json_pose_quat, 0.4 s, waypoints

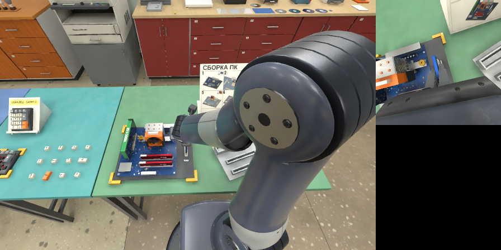R 408 161 112, 49 1 -87, 2 -100 0, 6. Base. Head 0 52. Camera 16 154 688, 62 0 -79, 0 -100 0
{"arm": {"position": [0.408, 0.161, 0.112], "rotation": [0.003, -0.967, -0.011, -0.254], "gripper": 0.006}, "base": [0.000, 0.000, 0.000], "head": [-0.002, 0.907]}

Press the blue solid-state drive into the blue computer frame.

{"arm": {"position": [0.406, 0.162, 0.106], "rotation": [0.004, -0.968, -0.015, -0.249], "gripper": 0.000}}
